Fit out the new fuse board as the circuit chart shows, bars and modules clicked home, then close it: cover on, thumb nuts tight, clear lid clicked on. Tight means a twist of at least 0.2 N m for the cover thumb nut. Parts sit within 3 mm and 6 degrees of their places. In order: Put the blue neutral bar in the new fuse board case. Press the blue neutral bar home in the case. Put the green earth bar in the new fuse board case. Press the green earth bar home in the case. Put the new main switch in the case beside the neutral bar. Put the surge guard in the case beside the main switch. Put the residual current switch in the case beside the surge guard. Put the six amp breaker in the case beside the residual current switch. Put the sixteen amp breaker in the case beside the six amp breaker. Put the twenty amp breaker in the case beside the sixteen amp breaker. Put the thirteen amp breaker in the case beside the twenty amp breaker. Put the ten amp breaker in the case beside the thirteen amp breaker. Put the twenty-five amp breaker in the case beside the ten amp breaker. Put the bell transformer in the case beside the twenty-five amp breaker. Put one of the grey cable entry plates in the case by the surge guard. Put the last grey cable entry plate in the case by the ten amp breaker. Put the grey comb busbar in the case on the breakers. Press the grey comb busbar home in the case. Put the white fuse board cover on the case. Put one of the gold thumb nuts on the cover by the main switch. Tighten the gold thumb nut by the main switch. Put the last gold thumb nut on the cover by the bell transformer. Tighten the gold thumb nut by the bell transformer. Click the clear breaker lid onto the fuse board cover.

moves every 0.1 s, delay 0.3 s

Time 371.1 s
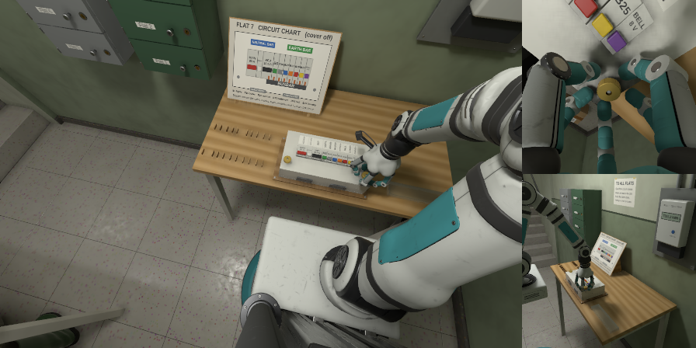C563 R588669329499600500595501469039t500472646i527492646m516523647r481518646l475490646e560529269

Rm502501501
Rt500498501i503499501r498503501
Rr498503501
Rt500498501i502499501
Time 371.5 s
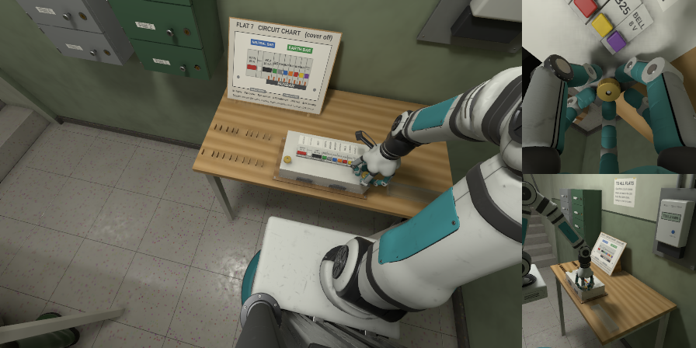C563 R588669329499600500595501469036t500474646i524492646m516522646r486520646l476492646e560529269

Rr498502501
R501497499t500498500r498502501
R503491498
R505484498t500500499
R506481498t500501500i500500499r500499500
R506481498
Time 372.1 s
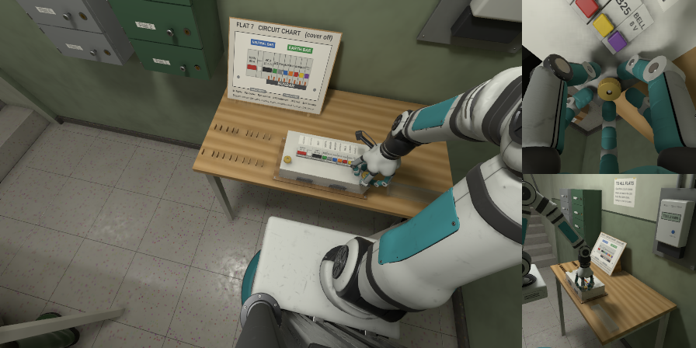C563 R588668329499600500595501469041t500471647i527491647m517523647r483523647l474491646e559529269

R505486499
R503491499
hold
Ri500500501
